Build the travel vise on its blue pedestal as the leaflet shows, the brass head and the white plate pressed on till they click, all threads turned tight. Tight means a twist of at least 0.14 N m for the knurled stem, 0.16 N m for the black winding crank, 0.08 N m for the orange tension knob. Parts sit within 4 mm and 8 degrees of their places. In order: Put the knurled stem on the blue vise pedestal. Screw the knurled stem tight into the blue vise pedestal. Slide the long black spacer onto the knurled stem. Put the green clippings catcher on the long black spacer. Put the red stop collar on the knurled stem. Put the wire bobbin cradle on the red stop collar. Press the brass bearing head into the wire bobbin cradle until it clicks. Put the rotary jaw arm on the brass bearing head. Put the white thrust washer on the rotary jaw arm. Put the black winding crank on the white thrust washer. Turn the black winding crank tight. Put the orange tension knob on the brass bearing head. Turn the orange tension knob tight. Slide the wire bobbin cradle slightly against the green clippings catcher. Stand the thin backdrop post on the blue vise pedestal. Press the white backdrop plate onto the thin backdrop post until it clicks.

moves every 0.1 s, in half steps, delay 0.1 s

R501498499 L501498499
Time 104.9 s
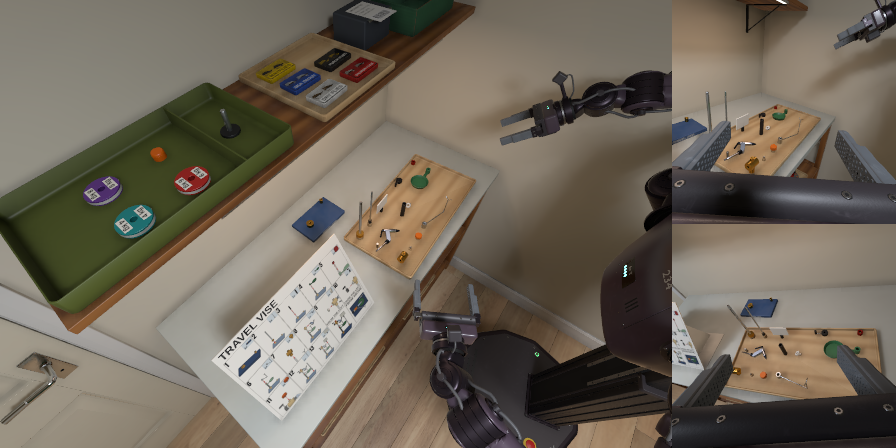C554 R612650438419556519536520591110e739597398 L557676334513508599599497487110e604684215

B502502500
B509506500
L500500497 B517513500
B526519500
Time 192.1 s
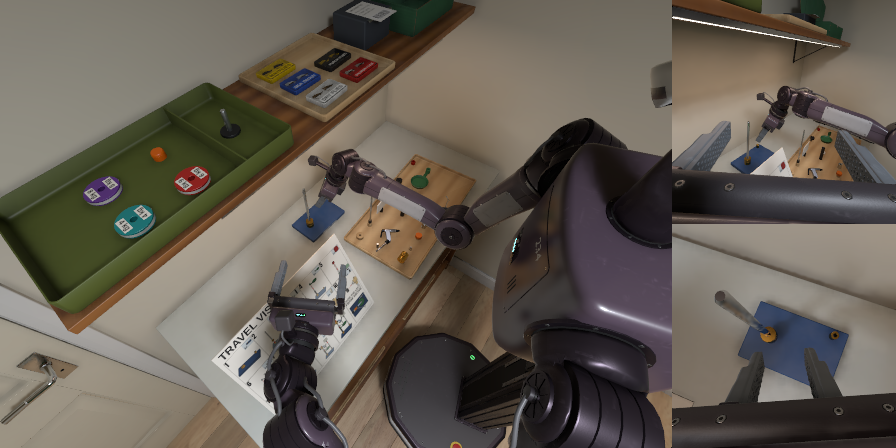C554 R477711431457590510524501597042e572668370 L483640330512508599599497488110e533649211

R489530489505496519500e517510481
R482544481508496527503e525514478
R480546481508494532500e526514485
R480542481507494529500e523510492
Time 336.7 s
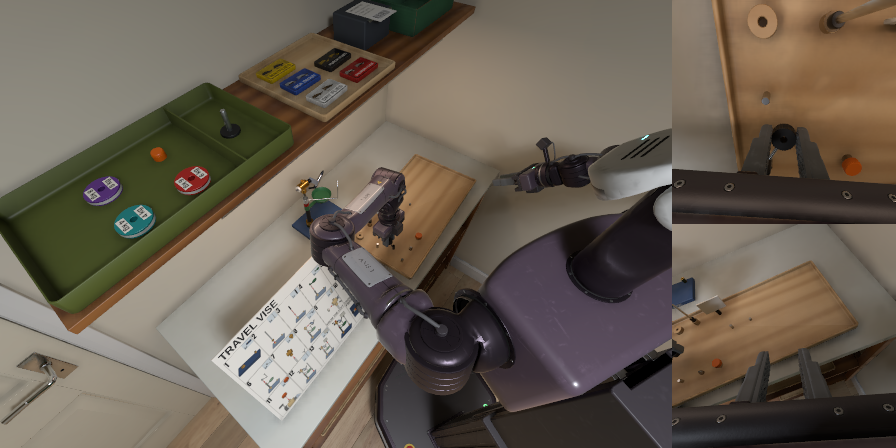C554 R618687427449569552580515558029e709615344 L535733401510599498565494576025e492641343

R396484507493498517500 L462472503495476472500e463486473
R398490508493498514500 L463472501495476472500
R397494505493498514500 L463472501495476472500
R396496504493498514500 L461472500495476472500
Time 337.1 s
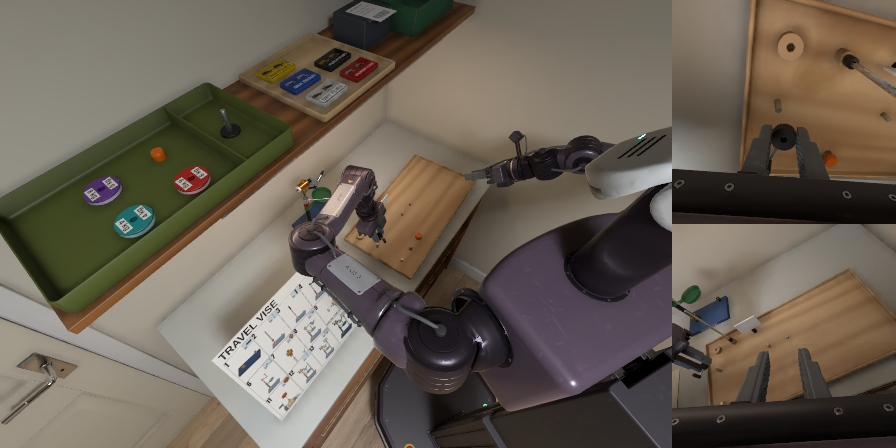C554 R594684429440565547577529558029e704623361 L526727402532595498547486587025e483639337

R396496504494498513500 L460472502496476473500
R397496505494498513500 L462472503496476473500
R396496504494498513500 L462472503495476472500
R397496505495498514500e426532563 L462472503495476472500
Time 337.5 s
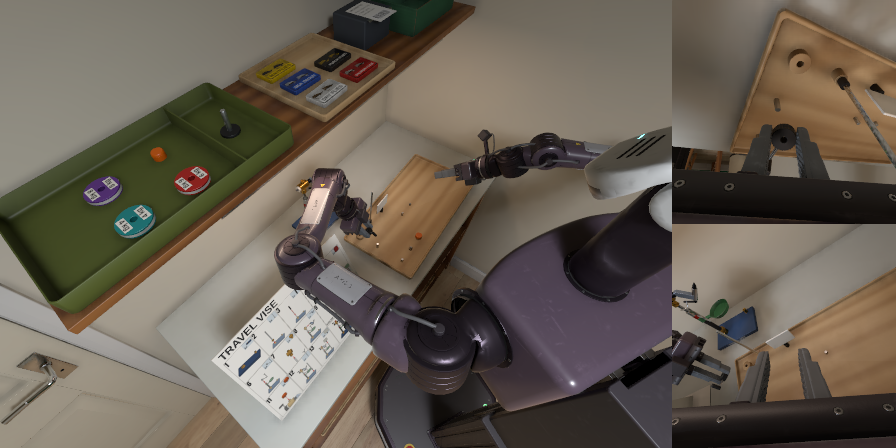C554 R571684431433561542572540557029e692632378 L518721404551586503526481595025e477640330

R397496505495498514500e425526558 L462470503495476472500
R397496505494498513500 L460470502495476472500
R397496505493498514500 L460470502495476472500e494494494
R399494507494498515500 L461470505496476473500e494492498
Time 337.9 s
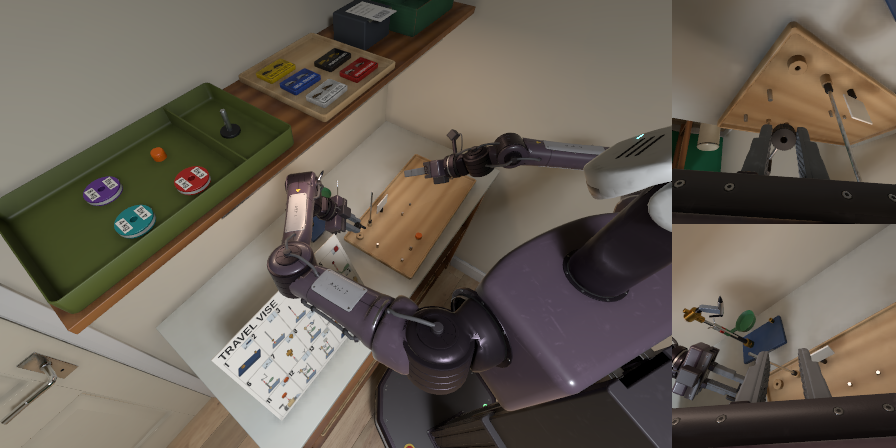C554 R547683433426556538567550555029e676639391 L509715405567574511504482598025e474641326

R401496508494498513500 L461468505496476473500
R401496508494498513500 L461470505495476472500
R399496507495498514500 L462470506495476472500e504498508
R399498507494498515500 L463468504495476472500e502496504
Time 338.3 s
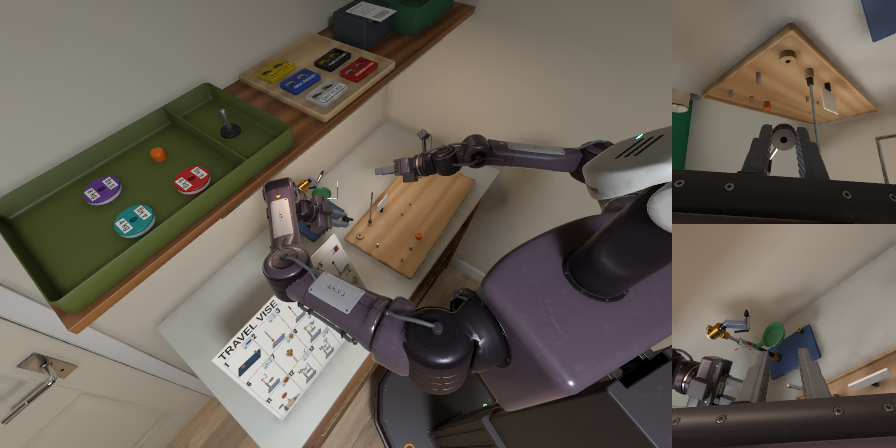C554 R524683435420550534560559554029e658645398 L499708407578559522482488598025e473640324

R401502508493498514500 L461468505496476473500e504502505
R403506507493498514500 L461468505496476473500e509506508
R409516506493498517500 L461468505495476472500e508504510
R421524507492498519500 L462468506495476472500e508504510
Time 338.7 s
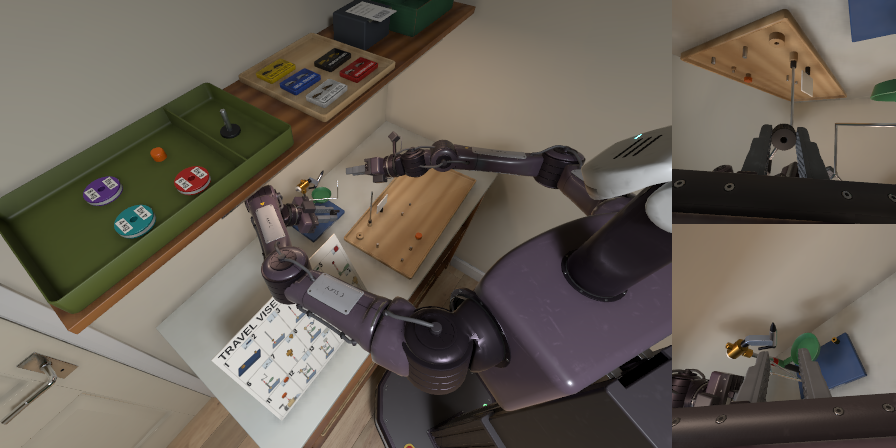C554 R501684437415542530552569551029e638649400 L489701409583543535462497593025e472641323

R443524505494498515500 L463468504496476473500
R466516504497498512500 L463468504496476473500
R487508501 L463468504495476472500
L462466506495476472500
